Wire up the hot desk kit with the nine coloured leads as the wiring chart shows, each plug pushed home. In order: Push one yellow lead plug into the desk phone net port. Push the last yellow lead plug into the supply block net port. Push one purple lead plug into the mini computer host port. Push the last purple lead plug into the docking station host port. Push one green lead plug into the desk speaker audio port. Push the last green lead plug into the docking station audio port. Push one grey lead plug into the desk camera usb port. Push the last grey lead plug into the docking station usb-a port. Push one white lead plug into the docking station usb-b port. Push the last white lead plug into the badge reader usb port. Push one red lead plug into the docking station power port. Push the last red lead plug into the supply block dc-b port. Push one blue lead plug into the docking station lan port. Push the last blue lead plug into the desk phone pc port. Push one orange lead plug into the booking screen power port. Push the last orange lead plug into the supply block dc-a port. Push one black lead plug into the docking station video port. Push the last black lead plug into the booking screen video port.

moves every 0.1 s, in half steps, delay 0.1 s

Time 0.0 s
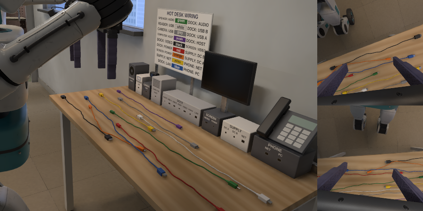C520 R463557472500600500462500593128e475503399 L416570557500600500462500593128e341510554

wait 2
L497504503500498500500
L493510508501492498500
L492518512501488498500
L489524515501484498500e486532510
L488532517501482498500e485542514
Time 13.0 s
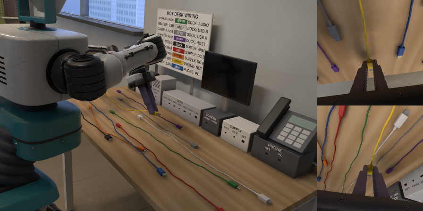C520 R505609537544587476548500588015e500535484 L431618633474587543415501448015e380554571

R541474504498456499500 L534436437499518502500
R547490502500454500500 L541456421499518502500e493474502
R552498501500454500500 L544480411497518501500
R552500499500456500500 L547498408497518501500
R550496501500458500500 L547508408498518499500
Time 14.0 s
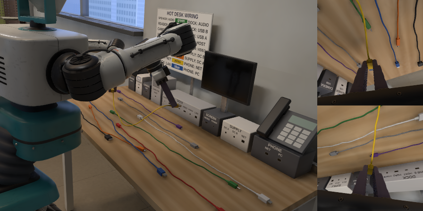C520 R524604538550587506487500599015e517526466 L451609591489586549402500479015e385551570

L514496475500510500500e509496499
L508496488
L501498496
L498500499498500499500
hold
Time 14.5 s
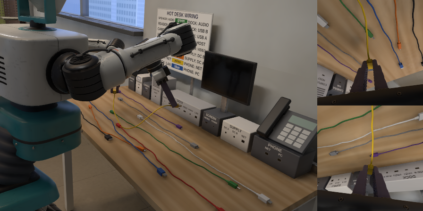C520 R524604538550587506487500599015e517527466 L454608587492586550401500485015e386551570

L500500500 B500500499
B500500493
B500500482
B500500469
R501500496 L503500499 B500500457
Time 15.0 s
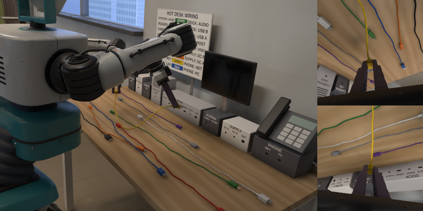C520 R527604534550587504491501600015e518527460 L459608585494587549401500488015e392551571

B500500447
L503500499 B500500438
B500500432
R501500498 B500500428
B500500426
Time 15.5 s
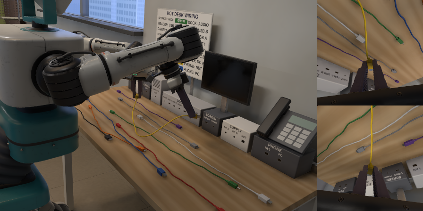C520 R545604499549587492516500599015e518527432 L492608566507587549401500514015e423551571

B500500426
R500500500 B500500428
B500500433
B500500441
B500500450
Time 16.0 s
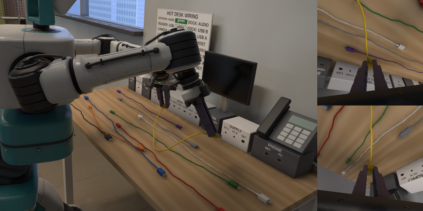C520 R554604461545587479542500591015e511527403 L521608539519587546408500539015e455551562

R499500502 B500500460
B500500471
R499500502 L499500502 B500500484
R499500504 L499500504 B503500496
B515500501
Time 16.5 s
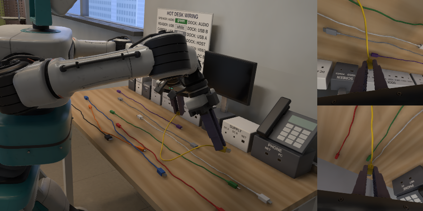C520 R555604447543587475550500587015e507527394 L529608528524587544412500548015e465551557

B530500501
R506504500 B538500500
B535500499
L498498499 B521500499
L496496499
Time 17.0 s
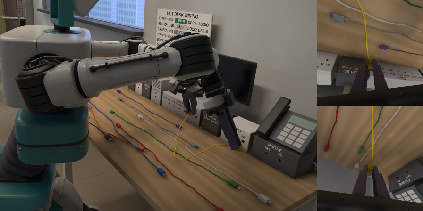C520 R571604451543587475550501587015e522527398 L545608532523587544412500548015e481551561

R496496499501498498500
hold
hold
hold
hold
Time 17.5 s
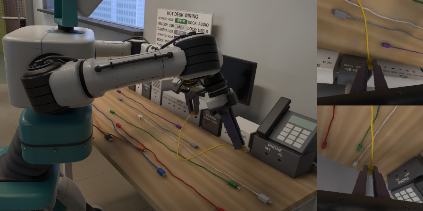C520 R571604451544587475549500587015e522527397 L544608532524587544412500548015e480551561

R514502494500490500500 L511502485500504500500
R529502486500478500500 L525506468500510500500
R531498480500468500500 L537504449500514500500
R529490480500462500500 L543498434501516498500
R529488480500458500500 L545492428501516498500
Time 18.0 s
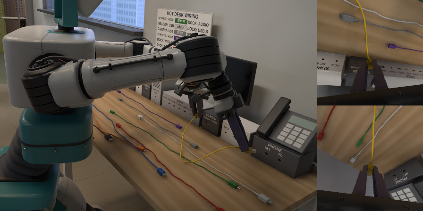C520 R577603447548587485529500596015e522527388 L551609522528587541417500556015e486551553

R531490480500458500500 L545490428500518500500e532492443
R533494481502460501500 L545492428498518499500e527490446
R533500483500460500500 L545496428499518497500e526490443
R531512489500458500500 L547502429501518498500
R529520494501458498500 L550510434500518500500
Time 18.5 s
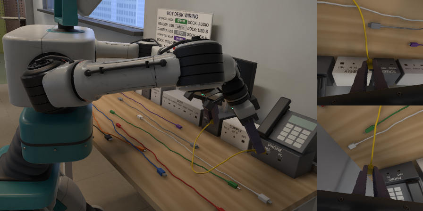C520 R585602443550587503493500600015e519529373 L563607504533587537426500567015e494550536

R526524498501460498500 L553526445498518499500
R523530501500460500500 L553542458499518497500
R522532505500458500500 L545552476499518497500
R517532505500460500500 L535550490501518498500
R513526506500468500500 L521540498501514498500
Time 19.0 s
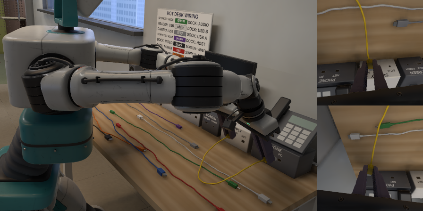C520 R592611443544587524452500588015e519537367 L577618492540587530440500580015e496555524

R511522505500478500500 L512526502499510497500
L505514504
R502504501501496498500
hold
R500500500500500500500
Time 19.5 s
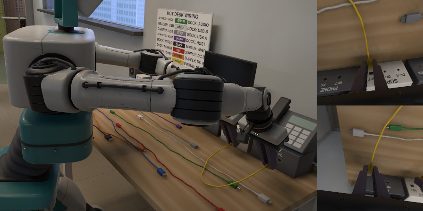C520 R593614443542586529443500582015e519539367 L578622492542586528443501582015e496557525

L504500501
L515500507
L524500510
L520500508
L510500507
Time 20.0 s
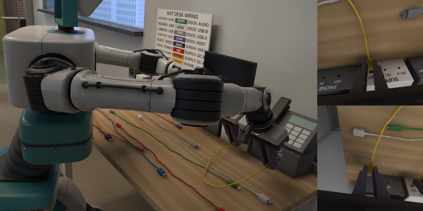C520 R593614443542586529443500582015e519539367 L582622494541587528443501582015e496557523

L508500507
L510500507
L514500509502500501500
L519500514
L524500518501500496500
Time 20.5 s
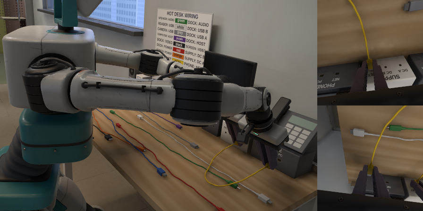C520 R593614443542586529443500582015e519539367 L584622495541587529443500582015e497557520

R500502500 L528500519502500492500
L524500518
hold
hold
hold
L512500508
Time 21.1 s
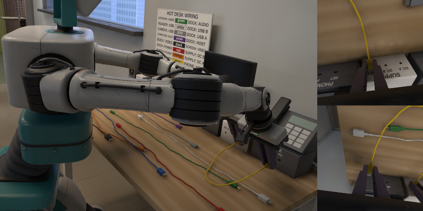C520 R593614443542586529443500582015e519539367 L585622496541587529443500582015e497557519

L505500504502500494510e498494512
L503498503
hold
hold
hold
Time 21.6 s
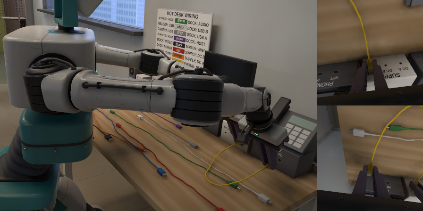C520 R593614443542586529443500582015e519539367 L586622496542586529443500582024e497556521

hold
R499500504 L499498497
R498498518 L493484496
R494496538 L485464493
R488484559 L469450499500496500500
